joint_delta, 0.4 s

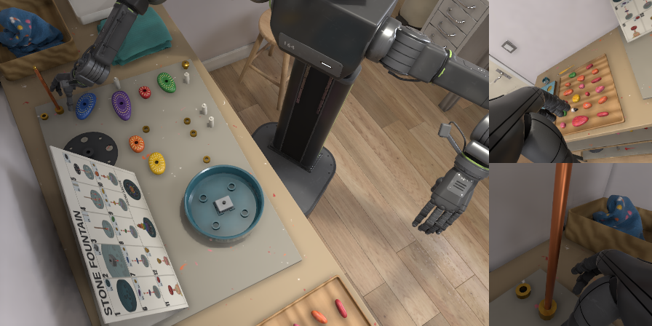R joints 61 68 -86 73 35 -62 142, 536 -606 61, 48 -11 -87, -22 -98 0, 72, tips 13 -10 103, 16 89 104, 4 60 99, -9 34 55, -18 33 50. L joints -59 75 85 126 85 -81 21, 379 423 325, 0 0 -100, -100 0 0, 81, tips 13 10 103, 18 -89 104, 3 -90 105, -11 -90 102, -24 -88 86. Torso joints 741. Base. Camera 884 227 1068, -43 -21 -88, -55 83 7

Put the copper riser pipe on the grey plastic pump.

R500500500500500500500488t500500500i497500500m500476464l500500500 B500500500
